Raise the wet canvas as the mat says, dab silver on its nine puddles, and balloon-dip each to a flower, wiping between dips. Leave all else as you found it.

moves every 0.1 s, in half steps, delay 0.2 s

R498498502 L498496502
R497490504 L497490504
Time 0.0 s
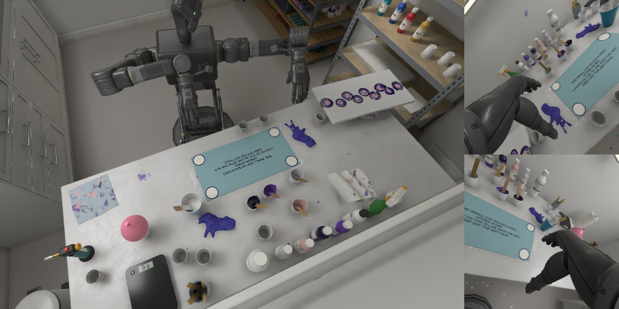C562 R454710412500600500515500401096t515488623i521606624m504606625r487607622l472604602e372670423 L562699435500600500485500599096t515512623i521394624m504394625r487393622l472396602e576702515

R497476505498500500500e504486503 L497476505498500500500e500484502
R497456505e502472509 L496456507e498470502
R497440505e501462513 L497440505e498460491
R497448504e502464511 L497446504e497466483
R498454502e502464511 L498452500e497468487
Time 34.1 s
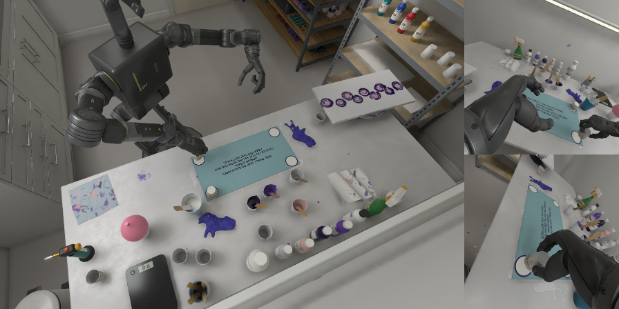C562 R452751387500600500600500503030t515524625i523568625m506569625r490543557l478541552e384648350 L513695438451557434420500559063t515492625i524414625m506414625r490460566l478461560e489712544

R498546498e494572470
R496544497e491570474
R496532497e492554480
R498520500t500506498m500496499e491538486
Rt500503500i500499500m500498500e493524493
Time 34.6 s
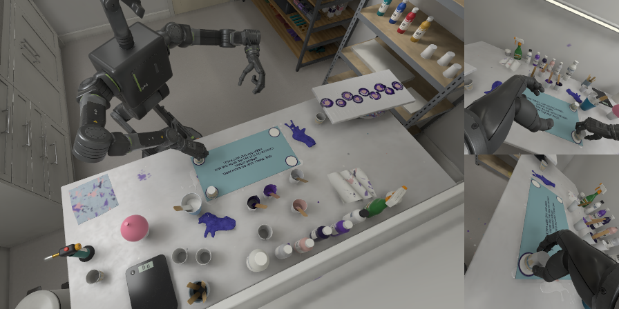C562 R452761386500600500600500503030t515524625i523568625m506569625r490543557l478541552e383660345 L513695438451557434420500559063t515492625i524414625m506414625r490460566l478461560e489712544

R498502502t500499500i500501500m500501500
hold
Rt500499500i500502500m500502500
Rt500498500i500503500m500502500
Rt500496500i500504500m500504500
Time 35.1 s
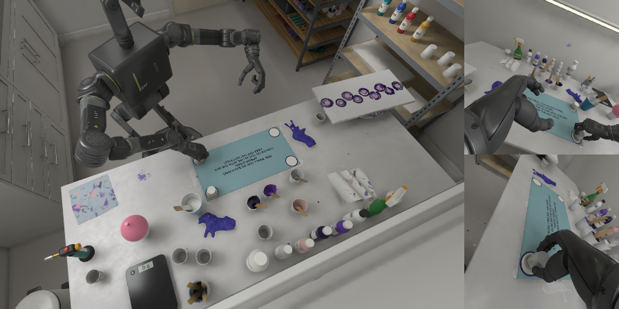C562 R452763387500600500600500503033t515522625i524569625m506571625r490543557l478541552e382666343 L513695438451557434420500559063t515492625i524414625m506414625r490460566l478461560e489711544

Rt500492500i500508500m500507500r500500503l500500502
Rt500494499r500498506l500499503
Rr500499504l500499503
Rt500499500m500501500r500500503l500499502
Rr500500502l501498503
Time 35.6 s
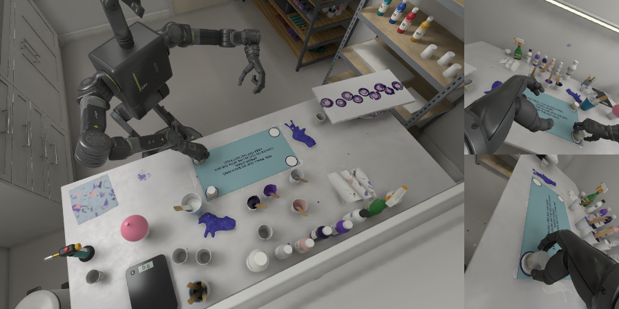C562 R452763386500600500600500503048t515515624i524578625m506579626r490541562l478540555e382666343 L513695438451557434420500559063t515492625i524414625m506414625r490460566l478461560e489712544

Rl501498503
R498486500r500500502l501499503
R498468500t500499500i500501500m500501500r500500502e485486495
R496436497500502500500t500494500i500507501m500506500e464476495
R493408494500506500500t500493500i500508501m500507500r500499501l500501501e445472491 Le500500500
R487384485500516498500i500506500r500499501e427472489
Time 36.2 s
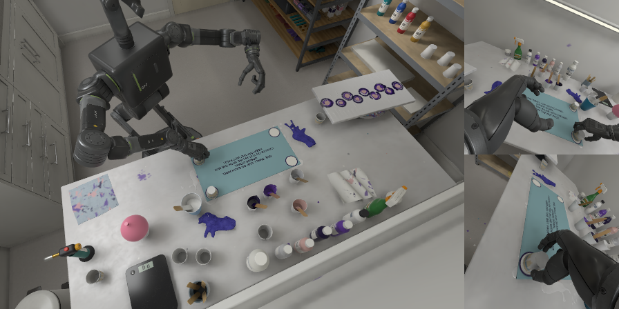C562 R452760386500600500600500503049t515515625i524578625m506579626r490541564l479539559e381664343 L513695438451557434420500559063t515492625i524414625m506414625r490460566l478461560e489712544

R477370473500528500500e413482486 L496496499
R467370461500538500500
R465364454500544500500
R463370450500546500500
R460374447500548502500e435448519
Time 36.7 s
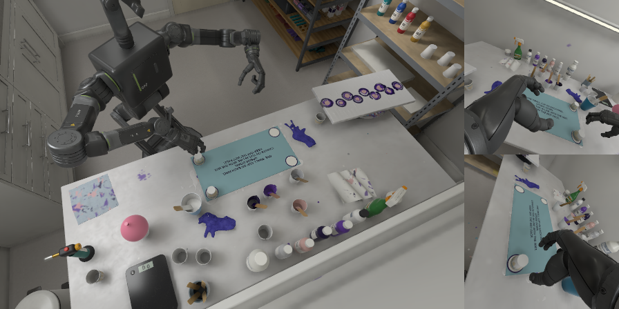C562 R448734382500600500599500487063t515508625i524586625m507586626r490540566l478539560e363659341 L513695438451557434420500559063t515492625i524414625m506414625r490460566l478461560e489712544

R451402433500548502500e427466516
R438434416500548500500
R424468394500550500500
R416486385500550500500
R413496378500548502500e409554506
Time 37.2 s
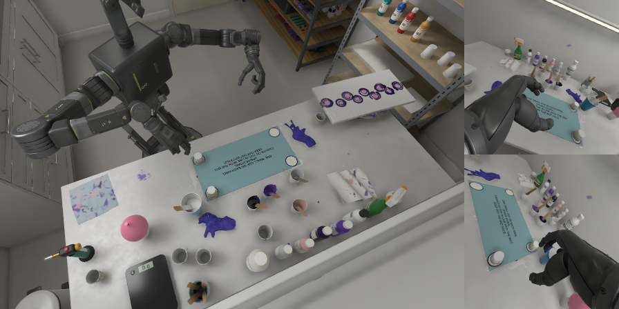C562 R436708365501600500585500447063t515508625i524586625m507586626r490540566l478539560e341653344 L513695438451557434420500559063t515492625i524414625m506414625r490460566l478461560e489712544

R414500380500548500500
R415500378500548502500
R414500380498548502500
R415498378498548502500
R413498378498548500500
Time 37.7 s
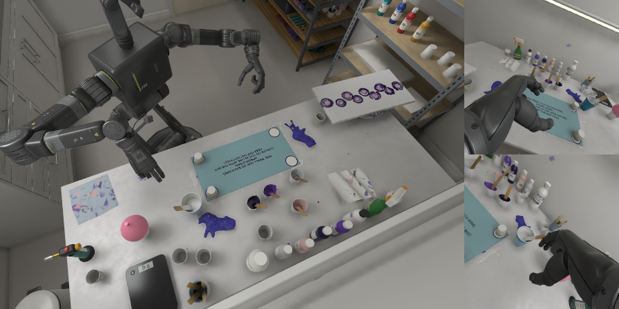C562 R416707337500600501558501418063t515508625i524586625m506586626r490540566l478539560e321667346 L512695438451557434420500559063t515492625i524414625m506414625r490460566l478461560e489712544

R413500378498548502500
R413500378498548502500
R413500378500550502500
R414498380500550502500
R414498380498548502500
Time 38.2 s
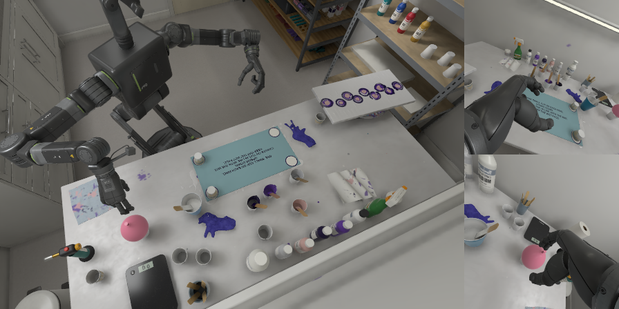C562 R395708309501600501523501403063t515508625i524586625m506586626r490540566l478539560e313677349 L512695438451557434420500559063t515492625i524414625m506414625r490460566l478461560e489712544

R414498380498548502500
R414498380498548502500
R416498381498548502500e527476489
R423514388496548501500
R431538400496548501500
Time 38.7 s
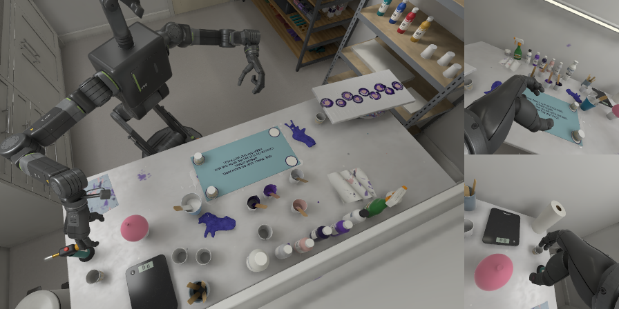C562 R374708281500600502483502401063t515508625i524586625m506586626r490540566l478539560e315675348 L512695438451557434420500559063t515492625i524414625m506414625r490460566l478461560e489712544

R443574419498548502500
R453602431498548502500
R463620441498548502500
R466626448498546502500
R472608457498540502500
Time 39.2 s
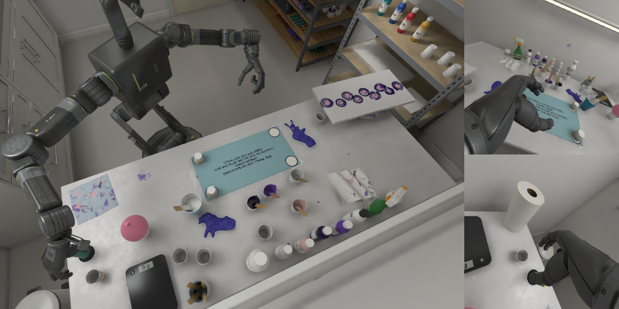C562 R359723260501600501447502415063t515508625i524586625m506586626r490540566l478539560e325673343 L512695438451557434420500559063t515492625i524414625m506414625r490460566l478461560e489712544

R480580469496530501500
R491542482496516501500
R495516493
hold
hold
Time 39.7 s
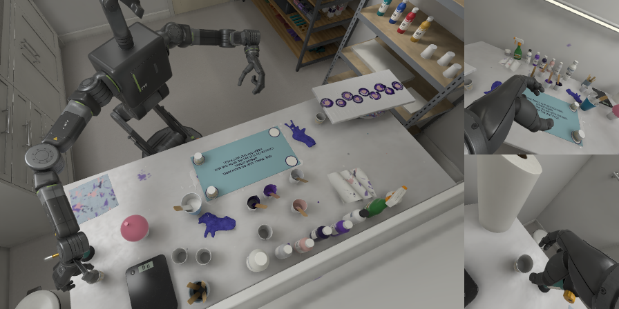C562 R354743252500600500427500431063t515508625i524586625m506586626r490540566l478539560e338677339 L512695437451557434420500559063t515492625i524414625m506414625r490460566l478461560e489712544

R500496502500500500500
hold
hold
R502510502
R504528503
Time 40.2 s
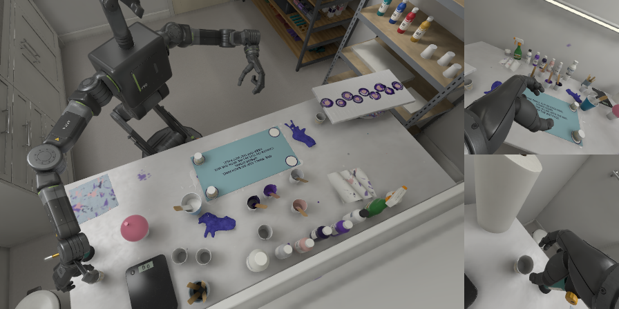C562 R354744251500600500427500432063t515508625i524586625m506586626r490540566l478539560e338678339 L512695438451557434420500559063t515492625i524414625m506414625r490460566l478461560e489712544

R505552505
R505570505
R505574503
R504566503
R504546503
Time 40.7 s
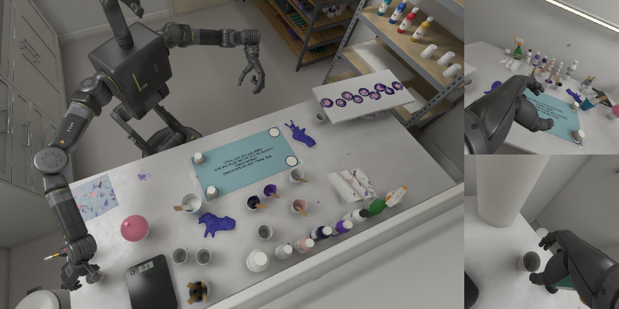C562 R355756252500600500427500432063t515508625i524586625m506586626r490540566l478539560e342683338 L512695438451557434420500559063t515492625i524414625m506414625r490460566l478461560e489712544

R502528502t500502500i500497500m500497500
R500510502t500507500i500492500m500491500
Rt500511500i500488500m500488500
Rt500511500i500488500m500487500
Rt500510500i500489500m500489500
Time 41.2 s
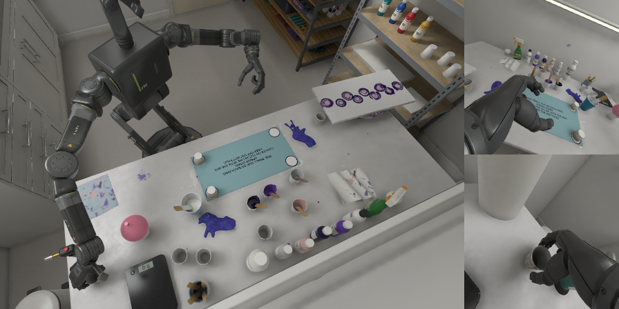C562 R355764252500600500427500432054t515511625i524581625m506580626r490540566l478539560e345687338 L512695438451557434420500559063t515492625i524414625m506414625r490460566l478461560e489712544

Rt500499500i500499500m500499500
Rt500504499i500499499m500499499r500500499l501500499
Rt501508498i499499499m500499498r500500497l501500497
R500494502 Lt500497500i500504500m500503500
R500480502t501508499i499495500m500496499r500500497 L496500497496500501500t500495500i500505500m500505500
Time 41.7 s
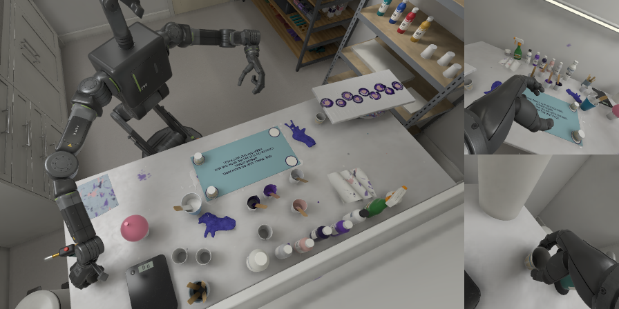C562 R355764252500600500427500432042t515516625i524574625m507573626r490540566l479539559e345687338 L512695438451557434420500559063t515492625i524414625m506414625r490460566l478461560e489712544

R500460502m500495499r500500497l500500498 L490504488493500505500m500505500
R501428504500500498500i500494499l500500498 L482510476486500509500t500496500m500502500r500500499l501500499
R502402509501496494500t500507499i500495499r500500497l500500498 L475514464483500513500t500499500m500501500r501500500l501500500
R511380517500490488500i500496499r500501497l501501498e434448515 L467518452476500518500t500498500i500502501m500502500r500499500
R516370524500484480500e420456522 L461520443471500521500t500500499i500500501m500501500r500500501
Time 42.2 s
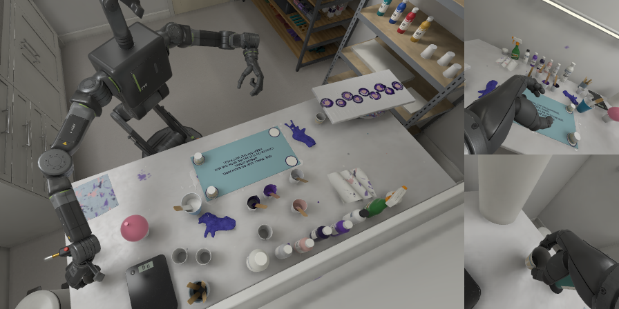C562 R356752252501600500427501431039t515518624i524572625m507571625r490540561l479540555e339681339 L510696433448550430420500559053t515487625i524419625m506418625r490460566l479461559e488716543

R522366531501480474500e419470526 L458524438469500522500t500500499
R523366535502476470500r500501499l500501499e429484528 L458526438469500522500t500501500i500499500
R527364536503476468500 L456526436469500522500
R527368536503476468500 L460526439471500521500
R534374542503474468500 L463522443474500519500
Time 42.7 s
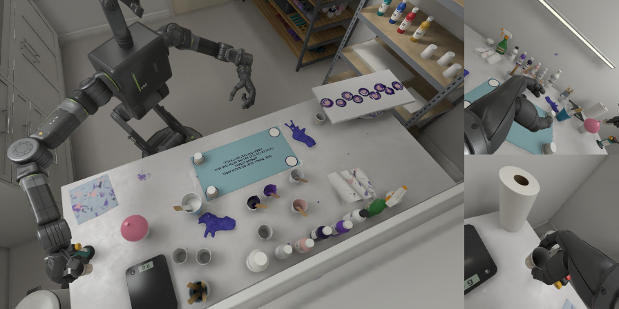C562 R361721259522598503441515421038t515519624i524572625m507571625r490541558l479541553e322675344 L499701418442522422420500560053t515487624i524419626m506419625r490460566l479461560e482731534

R540392551503474468500 L471520453478500518500
R557424569503474468500 L478514467483500513500
R572458584503476468500 L486508479488500508500
R586486599503476468500 L492504490
R591496604503474466500
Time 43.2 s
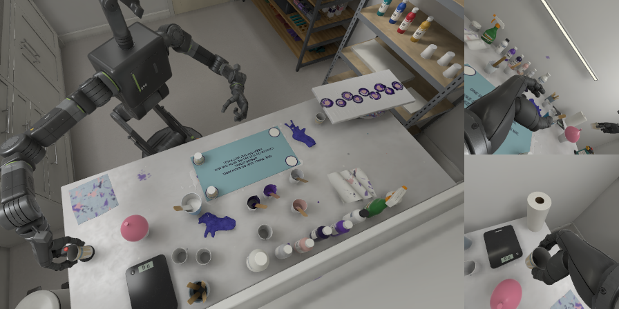C562 R373699273545588511465529411037t515519624i524572625m507571625r490542558l479541553e314676348 L492705407440501420420500560053t515488624i524419626m506419625r490460566l479461560e475742525

R594502607503474466500
R594502607503474466500
R596504608503476468500
R597504606504476468500t501507500i500496500m499497500r500501499l500500499
R597504606505474466500e490514508
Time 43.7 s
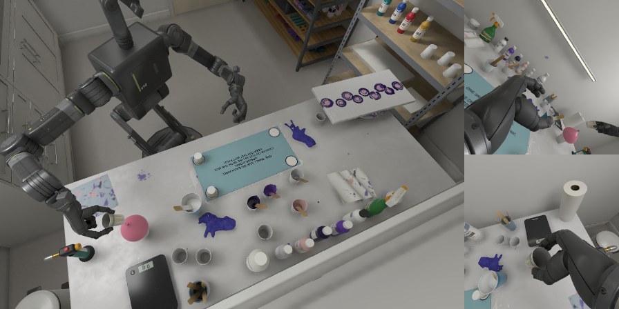C562 R394698295562575522490536407037t515519624i524572625m507571625r490542558l479541553e307681352 L492705406440500420420500560053t515488624i524419626m506419625r490460566l479461560e475742524

R597504606503474466500e495512505
R595504605503474466500e500506502
R597504606503476468500e507496497
R597504604503476466500
R599506606503474466500
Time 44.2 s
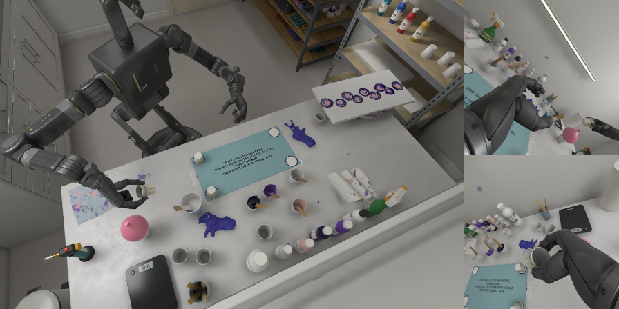C562 R419698323574555539521536409036t515520625i524572626m506570625r490542557l478541552e306684354 L492705406440501420420500560053t515488624i524419626m506419625r490460566l479461560e475743524

R599506604503474468500
R599506606503474468500e549472469
R601504605503476468500e565462464 Le498494502
R597504604503476468500
R590506596502478470500
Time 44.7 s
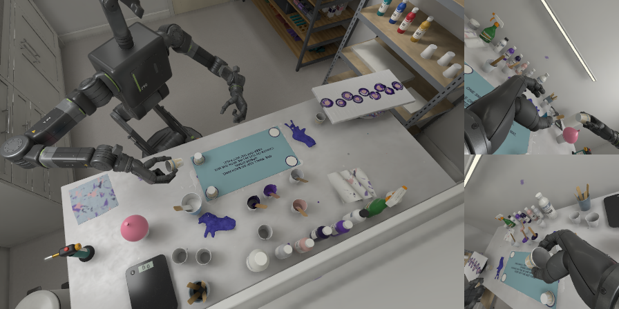C562 R442699348576534555548527417036t515520625i524571626m506570625r490542557l478541552e315678348 L492705406440500420420500560053t515488624i524419626m506419625r490460566l479461560e475742524

R581506590504478472500
R574506585505480475500
R571506580503480476500
R572508578503482476500
R577512581501480474500
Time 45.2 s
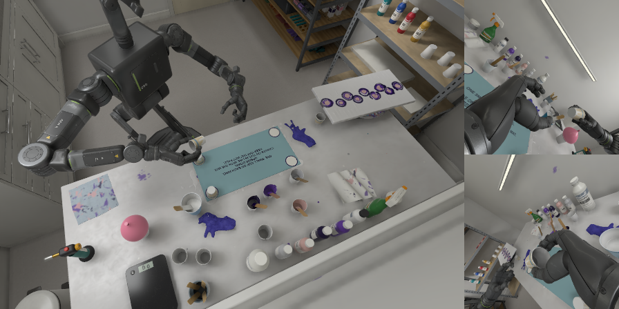C562 R459699368572518568565517426035t515520625i524571626m506570625r490542557l478541552e331679341 L492705406440500420420500560053t515488624i524419626m506419625r490460566l479461560e475742524

R584524589502480472500
R575528581501482474500t499506499i499495499m501497499
R558526563502486478500
R533516537501492486500
hold
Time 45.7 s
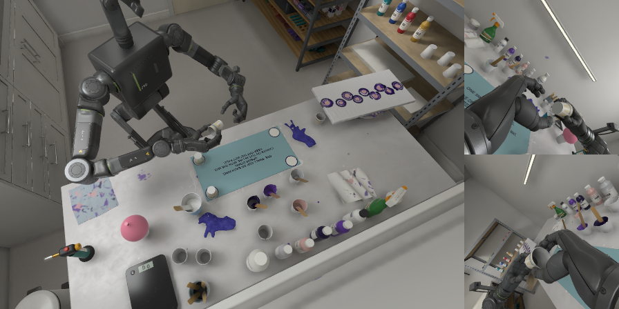C562 R477703387562503579579503438035t515520625i524571626m506570625r490542557l478541552e353704340 L492705406440500420420500560053t515488624i524419626m506419625r490460566l479461560e475742524

hold
hold
Rt502506499i499497499
R500498502
hold
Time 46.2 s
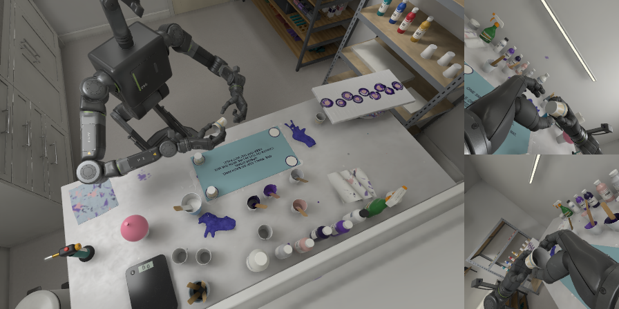C562 R480705390560500580580500440035t514520624i524571625m507570625r490542557l478541552e358712343 L492705406440500420420500560053t515488624i524419626m506419625r490460566l479461560e475742524

L500498502
hold
hold
L500498502
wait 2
B500501500
B502505498
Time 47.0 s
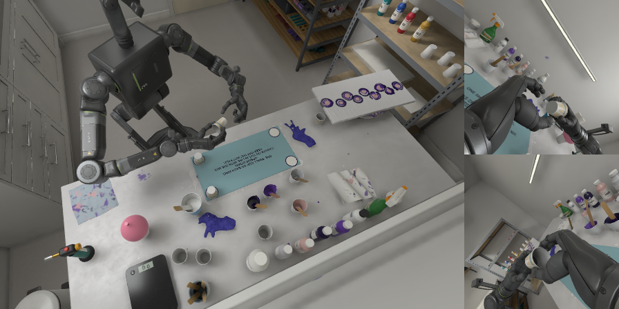C562 R480705390560500580580500440035t515520624i523571625m507570625r490542557l478541552e358712343 L493705407440500420420500560053t515488624i524419626m506419625r490460566l479461560e475742524

B505512496
B509521493
B512529490
B516537487
B519544484
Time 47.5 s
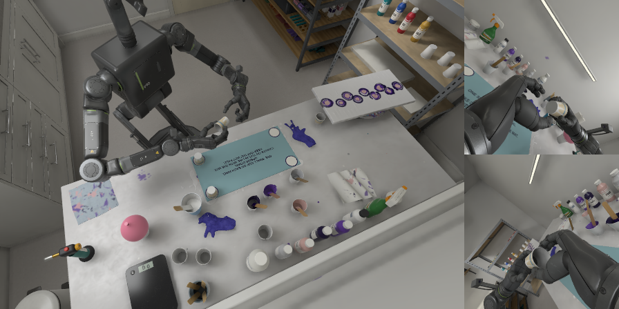C562 R484705392561500579579500439035t515520624i523571625m507570625r490542557l478541552e361712346 L496705408439501421421500561053t515488624i524419626m506419625r490460566l479461560e479742526

B522550482
B524555480
B526560479
B527564478
B529567477
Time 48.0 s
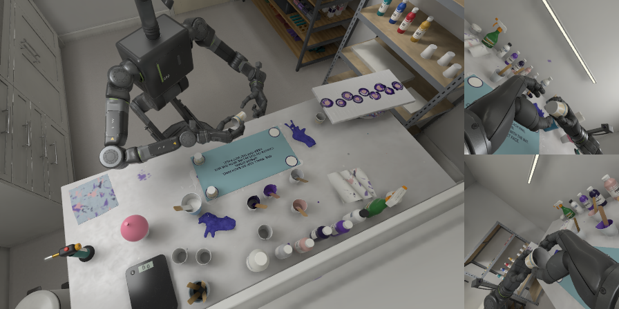C562 R503705399566500575575500434035t515520624i523571625m507570625r490542557l478541552e376712359 L516705414434500425425500566053t515488624i524419626m506419625r490460566l479461560e505742532

B530568476
B530568476
B529567476
B529565477
B528563477
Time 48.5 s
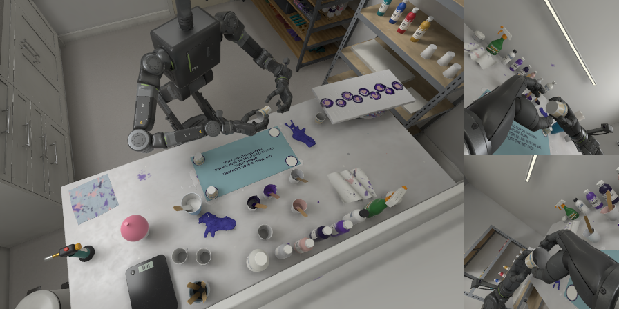C562 R530705407572500569569500428035t515520624i523571625m507570625r490542557l478541552e400712378 L545705421428500430430500572053t515488624i524419626m506419625r490460566l479461560e542742539

B526559479
B523554481
Rt499506499i500496500 B520548483
B517541485
B515534488
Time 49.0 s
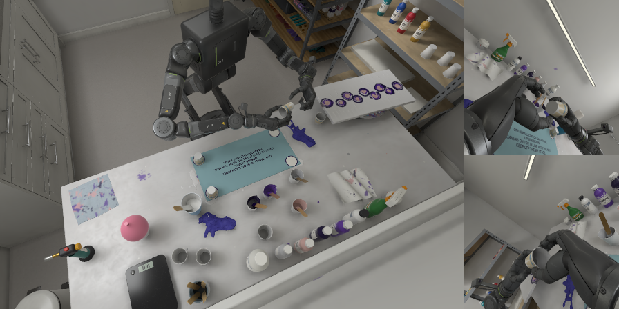C562 R555705412577500564564500423035t515520624i523571625m507570625r490542557l478541552e423712393 L571705425423500436436500577053t515488624i524419626m506419625r490460566l479461560e577742543

B511526491
B508518494
B504509497
Rt502506499i500497499
hold
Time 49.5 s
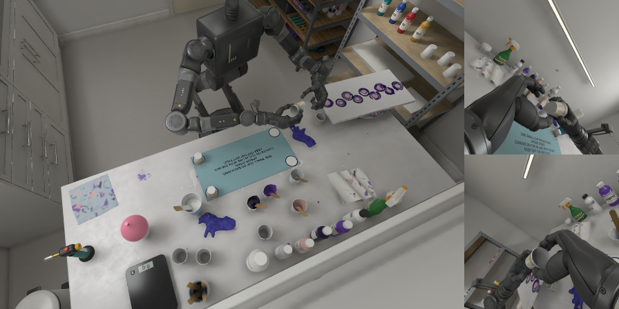C562 R566705414579500561561500421035t514520624i524571626m507570625r490542557l478541552e435712401 L582705426421500439439500579053t515488624i524419626m506419625r490460566l479461560e596742544

hold
hold
hold
hold
hold
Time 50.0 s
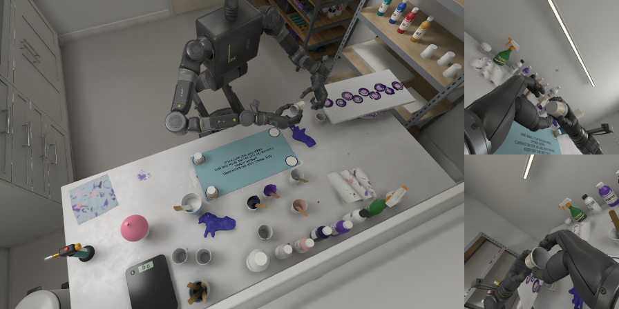C562 R566705413579500561561500421035t515520624i524571625m507570625r490542557l478541552e435712401 L582705426421500439439500579053t515488624i524419626m506419625r490460566l479461560e596742544

hold
L491498496
L480498488
L466498477
L457498471
L461498472
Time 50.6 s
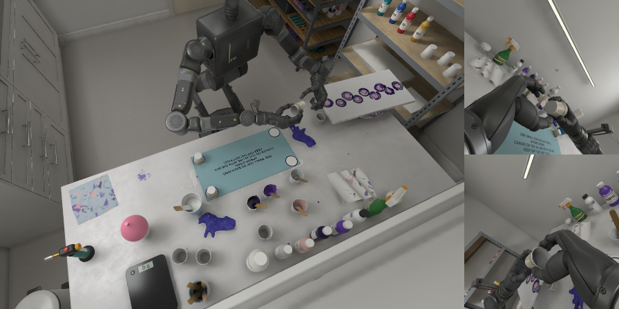C562 R566705414579500561561500421035t515520624i524571625m507570625r490542557l478541552e436712401 L580705424421500439439500579053t515488624i524419626m506419625r490460566l479461560e595743541

L471498480t500497500i500503500m500503500
L484498490t500491500i500508500m500509500
Lt500488500i500512500m500512500
Lt500489500i500513500m500512500
L500498502t500490500i500507500m500506500
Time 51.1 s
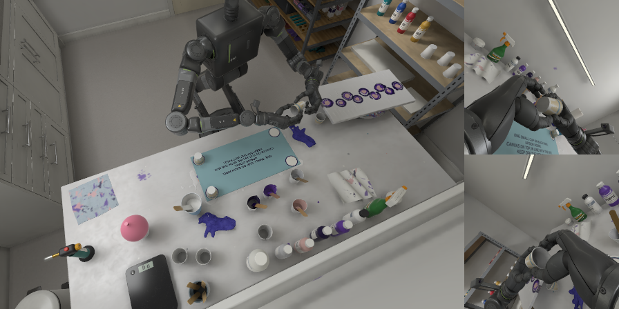C562 R566705413579500561561500421035t515520624i524571625m507570625r490542557l478541552e436712401 L573705419421500439439500579043t515483624i524424626m506425626r490460566l479461560e592745536

Lt500502500i500504500m500506500
Lt500498499i499504499m500501499r500500499l500500499
Lt501494498i499506498m500502498r500500497l500500497
Rt501504500m499498500 Lt501491498i499504498
Rt500501500i500499500m500499500 Lt501491499i500505499m500503500r500500497
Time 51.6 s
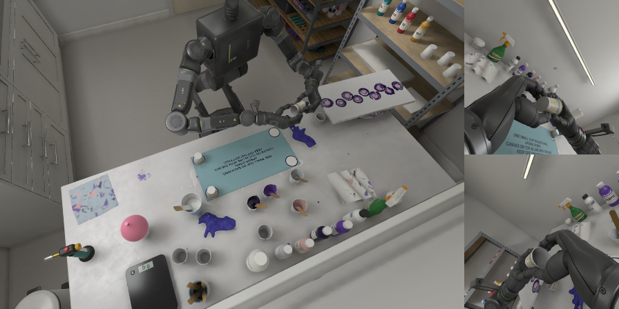C562 R566705414579500561561500421035t515520624i524571625m507569625r490542557l478541552e436712401 L573705419421500439439500579030t515478625i524432626m506434625r490460566l479461559e593745536

Rt500499500i500501500m500501500 Lm500503500r500500497l501500498
Rt500499500i500502500m501502500 Li500506499r500500497l501499498
Rt500498500i500503500m500503500 Lr500500497l501499498
Rt500497500i500503500m500503500 Lr500500497l500500498
Rt500494500i500506500m500507500r500499501l500499501
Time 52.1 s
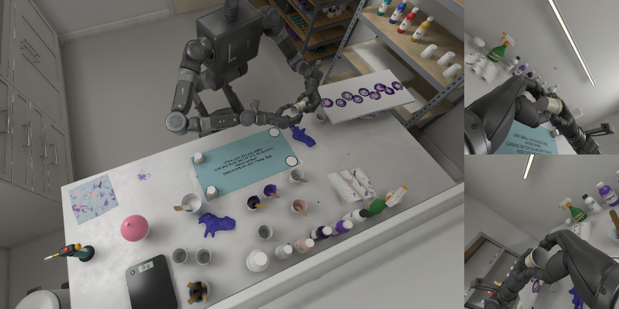C562 R566705413579500561561500421037t515519624i524572625m507570625r490542557l478541552e436712401 L573705419421500439439500579028t515477625i524433626m506434625r490460562l479460556e593745536

Rt500494500i500507500m500508500r500500503l501498503 Lr500499498l500499498
Rt500496500r500500504l501497503
Rr500499503l500499505
Rr500500502
Rr500500502 Lr499499499
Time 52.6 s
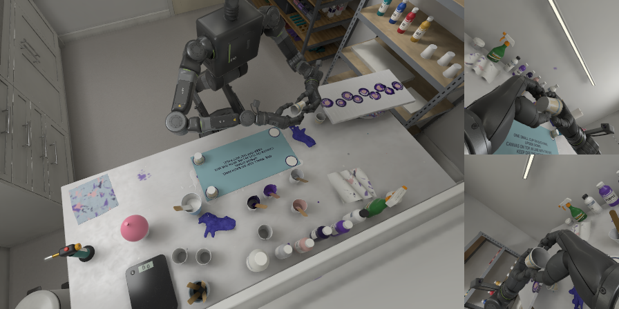C562 R566705413579500561561500421052t515513624i524580625m507580625r490542561l479539555e436712401 L573705419421500439439500579028t515477625i524433626m506434625r490459558l479459553e592745536

Rr500500502l501500502 L501498504
R494498499 L510498510
R489498494r499500502 L520500514501500496500
R480498488l500500501 L526510512507502487500
R475496483498500502500r500500502 L526518503512502480500
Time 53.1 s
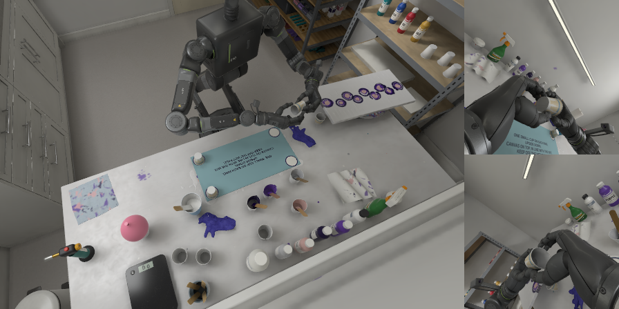C562 R565705413579500561561500421053t515513624i524580625m507580625r490541563l479539559e435711401 L574705420421501439439500579028t515477625i524433626m506434625r490459558l479459553e594744538

R478496487r500499501 L518516500512502482500
R489496494
Rr500499501e499512504
R500498502
Re500518508
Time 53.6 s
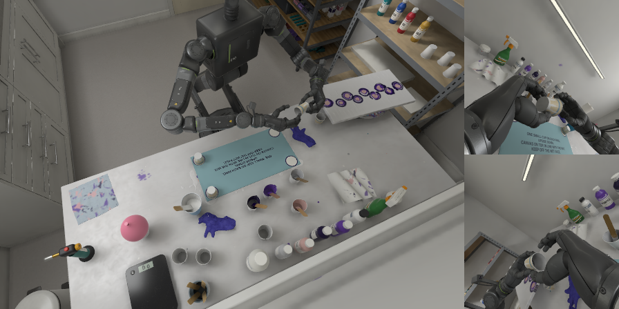C562 R561705410579501561561500421053t515513624i524580625m507580625r490541565l479539560e431709401 L578709420421513440440502580028t515477625i524433626m506434625r490459558l479459553e598740538

hold
Re502520509
hold
Re502528511
Re503532513
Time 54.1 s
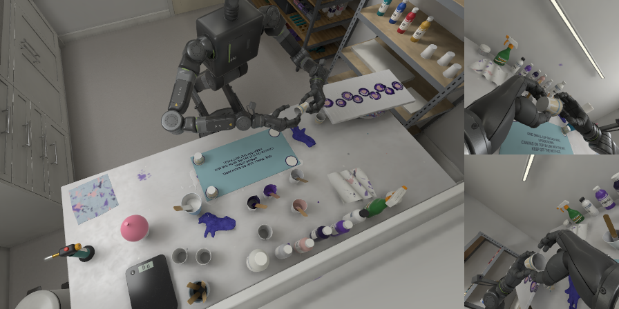C562 R562705410579501561561500421053t515513624i524580625m507580625r490540566l479539560e431713402 L578709420421513440440502580028t515477625i524433626m506434625r490459558l479459553e598740538

Re504540519
Re508544522
Re511552527
Re515564534
R498498500t500498500i499502500m499502500e520566541 L498500498502500498500
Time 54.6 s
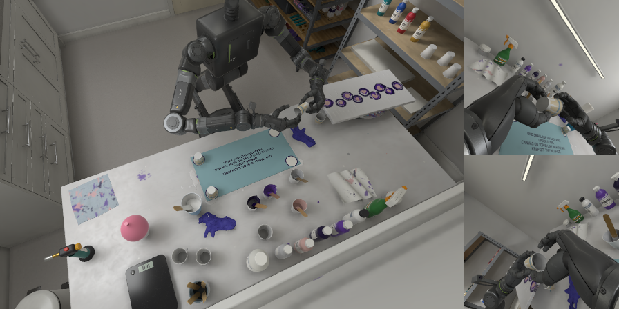C562 R562705410579501561561500421053t515513624i524580625m507580625r490540566l479539560e432720405 L578709420421513440440502580028t515477625i524433626m506434625r490459558l479459553e598740538

R480494488497500504500t500495500i499506500m499506500e502540529 L496516481512502480500
R461490473494500509500t500495500 L492538460525504460500
R443484462489500516500i500504500m500504500 L489552443534506446500
R437478458484500519500 L487556436536506442500
R436474456481500523500 L487558436537506440500
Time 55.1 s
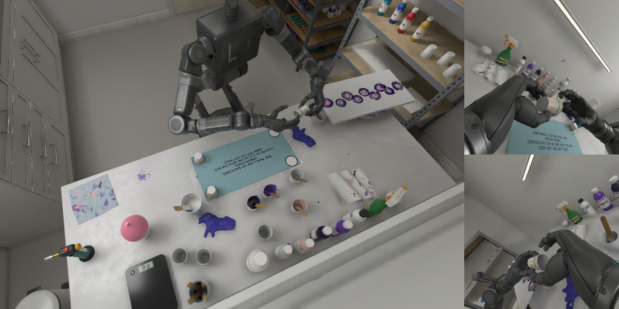C562 R557704407579506561561500421062t515508624i523586625m506586625r490540566l479539560e430727411 L578714416423531444442503581028t515477625i524433626m506434625r490459558l479459553e601736531

R436474456478500526500 L484558438537506440500
R435472458478500528500 L484558440537506440500
R433472458478500528500 L484558438536506442500
R435472458480500527500 L484560438536506442500
R437474458480500527500 L482560437536506442500
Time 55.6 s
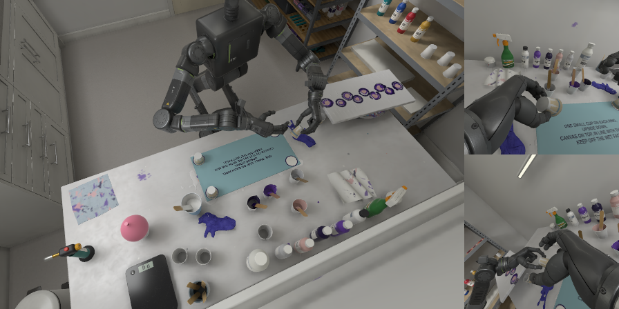C562 R543700397576528558561500421064t515508624i523586625m506586625r490540566l479539560e420715407 L575729402444574462448504585028t515477625i524433626m506434625r490459558l479459553e602727513

R444474464481500525500 L482562437536506442500
R451478470483500521500 L482560439534506444500
R465484481487500516500 L487548452528506455500
R478488487492500511500 L490534467519504467500
R491492496 L497516485510502482500
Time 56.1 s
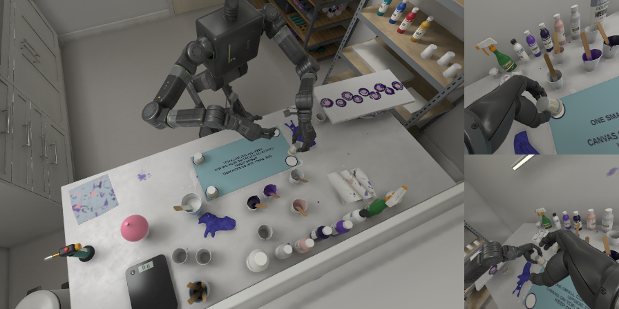C562 R527696386567553551561500421064t515508624i523586625m506586625r490540566l479539560e412702406 L573747386489599494454501589028t515477625i524433626m506434625r490459558l479459553e589713485

hold
L500498502
hold
hold
hold
